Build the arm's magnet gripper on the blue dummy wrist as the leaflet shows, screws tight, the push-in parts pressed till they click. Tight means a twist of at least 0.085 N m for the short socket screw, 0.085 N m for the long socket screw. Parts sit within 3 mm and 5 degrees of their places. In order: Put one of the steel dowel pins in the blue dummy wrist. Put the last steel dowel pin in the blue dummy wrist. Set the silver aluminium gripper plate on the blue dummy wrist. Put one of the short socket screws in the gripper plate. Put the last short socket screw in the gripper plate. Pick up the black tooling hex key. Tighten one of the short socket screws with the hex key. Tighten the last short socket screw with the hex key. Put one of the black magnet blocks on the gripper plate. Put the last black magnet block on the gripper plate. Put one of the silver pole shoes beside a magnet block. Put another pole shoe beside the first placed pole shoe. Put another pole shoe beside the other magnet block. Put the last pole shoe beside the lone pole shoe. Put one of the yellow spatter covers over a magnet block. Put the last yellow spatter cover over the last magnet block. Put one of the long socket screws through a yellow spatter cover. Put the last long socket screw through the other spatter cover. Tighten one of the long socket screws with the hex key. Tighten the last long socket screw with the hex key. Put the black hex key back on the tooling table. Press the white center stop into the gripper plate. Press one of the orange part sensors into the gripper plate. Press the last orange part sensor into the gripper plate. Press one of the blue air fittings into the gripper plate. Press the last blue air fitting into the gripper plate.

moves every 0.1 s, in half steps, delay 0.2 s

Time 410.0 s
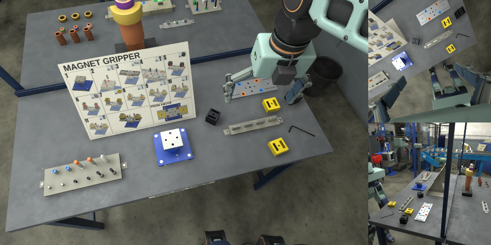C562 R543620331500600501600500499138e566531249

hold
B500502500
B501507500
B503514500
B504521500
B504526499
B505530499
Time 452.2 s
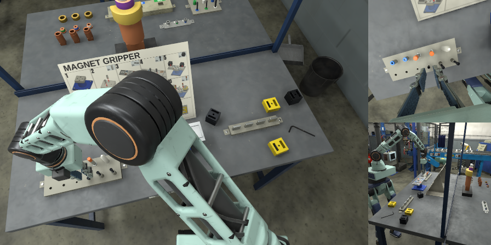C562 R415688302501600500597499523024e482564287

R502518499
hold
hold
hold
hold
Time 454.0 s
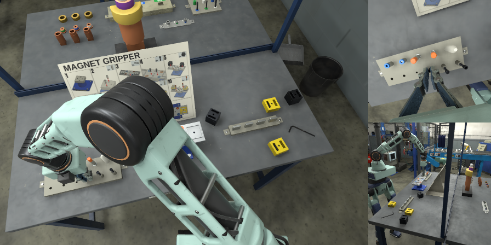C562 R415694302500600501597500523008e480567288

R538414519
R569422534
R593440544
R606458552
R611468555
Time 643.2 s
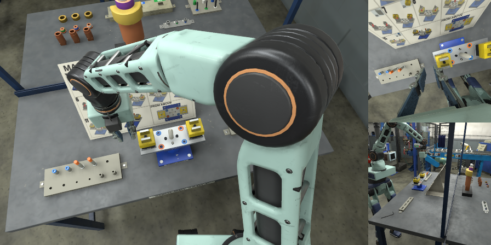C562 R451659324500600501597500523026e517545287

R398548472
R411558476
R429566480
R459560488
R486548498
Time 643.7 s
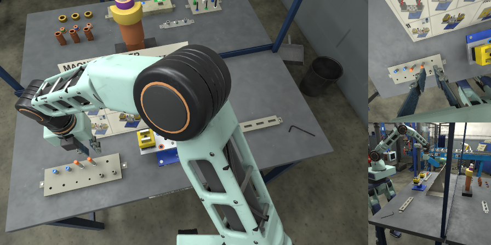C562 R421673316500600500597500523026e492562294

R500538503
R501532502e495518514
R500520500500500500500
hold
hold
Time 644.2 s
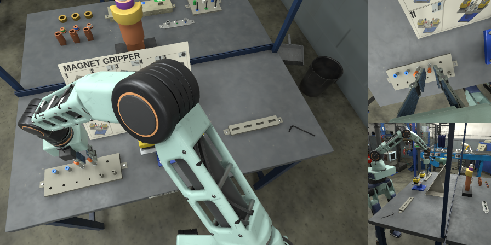C562 R417684315499600501597500523026e488567296

hold
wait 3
R500500500500500500481
hold
hold
hold
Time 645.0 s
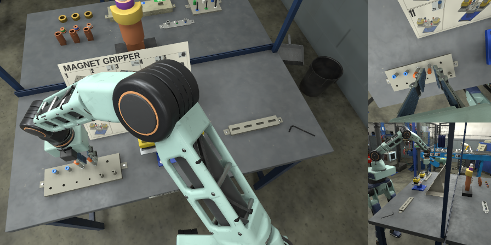C562 R417685315500600501597500523023e488567296

hold
hold
hold
R500500500500500500504
hold
hold
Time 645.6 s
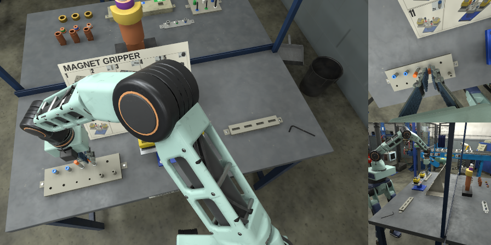C562 R417685315500600501597500523011e488567296

hold
hold
R500478500
R504456499500502500500
R524438500500516500500
R550428501500532500500
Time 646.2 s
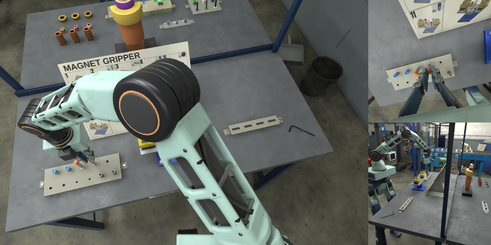C562 R418681315500600501597500523011e490565295

R578436503498546501500
R601452503497560500500
R613464502499568498500
R614472501498570497500
R617476502498572497500
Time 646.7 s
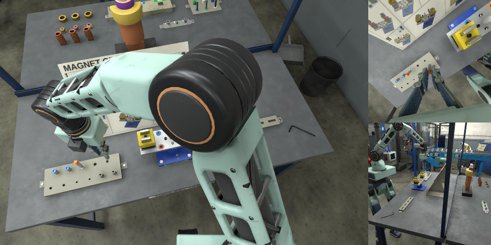C562 R437666315498600501598502482011e503550287

R617476504499570498500
R618476503499572498500
R617476504499570498500
R615476516499568498500
R607474532499564498500
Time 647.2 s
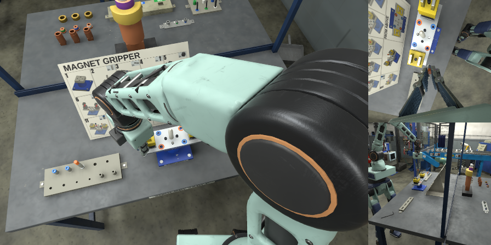C562 R469659315499600501565502424011e519536269

R587472558498550497500
R561474582499532496500
R533490597500516497500
R517508599e502524575
R506532570502500499500
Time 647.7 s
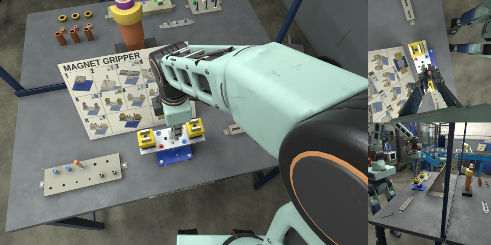C562 R493652329500600500524500403011e527533263

R503550538
R499546513
R498532504
R497518500
R499506498
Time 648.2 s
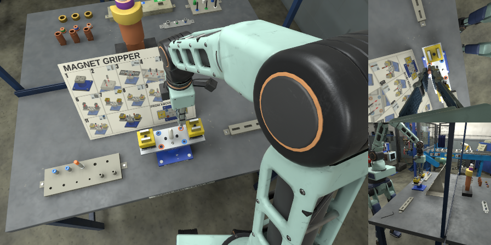C562 R495662342500600500523500403011e527539279

hold
hold
hold
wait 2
R500506500
R500512500
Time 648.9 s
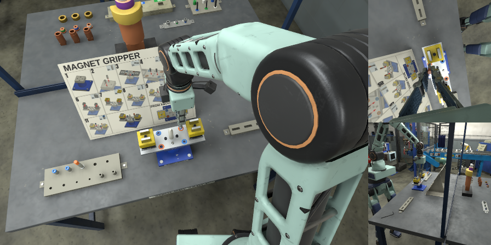C562 R495663342500600501523501403011e526540280

R500512500
R500510500501500502500
R500506500
hold
hold
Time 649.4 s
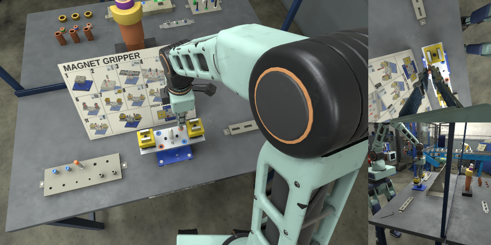C562 R495666342500600501523501403011e526540281

R500504500
R500506500
R500508500
R500508500
hold
hold
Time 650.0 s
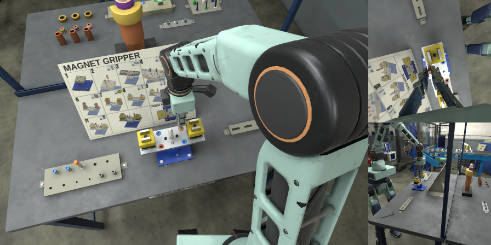C562 R495667342500600501523501403011e526541282

hold
hold
R500502500
R500498500
R500496500
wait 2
R500498500
R500500500500500500514
R500500500500500500511
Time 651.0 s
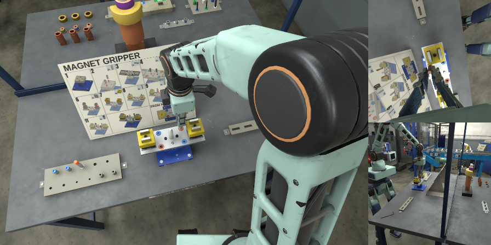C562 R495667342500600501523501403011e526540281

hold
hold
hold
hold
R500478500
R497454500
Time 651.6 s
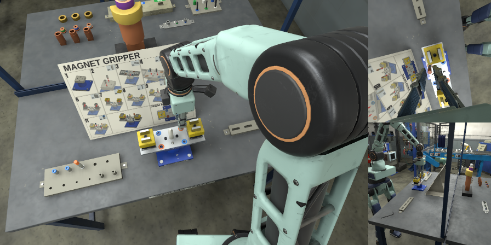C562 R495667342500600501523501403022e526540281

R484440495500492500500
R463440487499480498500
R432462475499466498500
R404486466500450500500
R389508459500442500500
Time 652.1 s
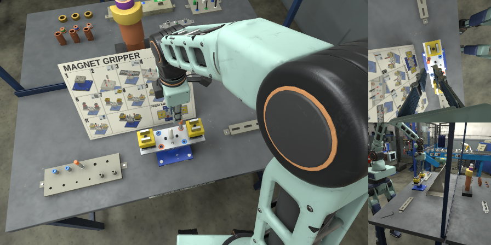C562 R489654340500600501533501406022e526537275

R386520459500442500500
R384526458500442500500
R387526460498442501503
R389526459498442501500e454534538
R386526459501442502500
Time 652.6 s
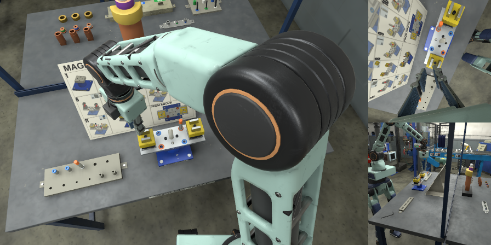C562 R458657330500600501577500436022e516541280

R385528460501442502500
R389528459500442503500
R389532459500442503500
R396538462501446502500
R405552465501452502500
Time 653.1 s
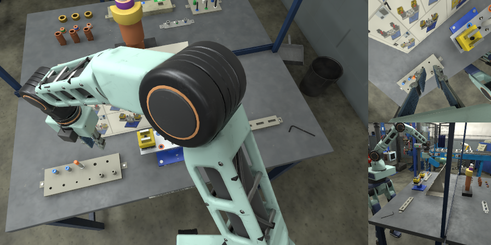C562 R427665320500600500599500488025e500553289

R424562473501462502500
R455560486500476503500e462550515
R482550496500490503500e483532515
R498540501e493518510
R500534500e495512506
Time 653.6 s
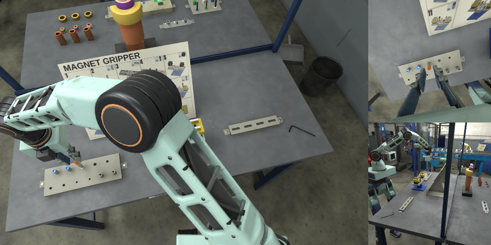C562 R406681313500600500597500523025e482571294

R500520500e497508502
R501506502
hold
hold
hold
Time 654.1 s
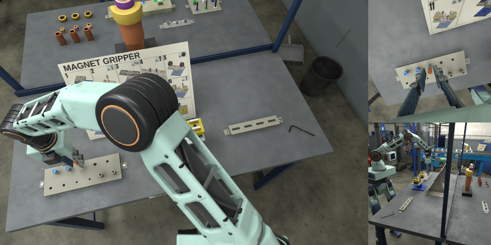C562 R406685313499600500597500523025e481573295

hold
hold
R500500500500500500482
hold
hold
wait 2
